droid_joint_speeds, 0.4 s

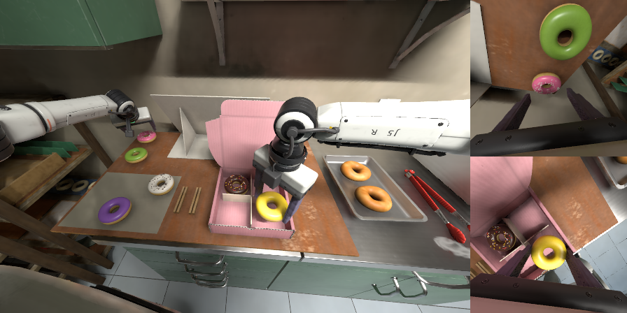R joints 104 15 -101 100 -78 81 -63, 401 -12 94, 0 -1 -100, -55 -83 1, 88. L joints 95 59 -109 61 -114 51 -122, 645 621 78, 48 43 -77, -66 75 0, 94. Torso joints 376. Base. Head 16 42. Camera 151 23 482, 72 20 -67, 27 -96 0

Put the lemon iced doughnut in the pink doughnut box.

[-0.02, -0.01, -0.01, 0.00, -0.02, -0.02, 0.01, 0.33, -0.03, -0.03, 0.00, -0.05, 0.01, -0.03, -0.01, 0.14, 0.000, 0.000, 0.000, 0.000, 0.00, 0.00]
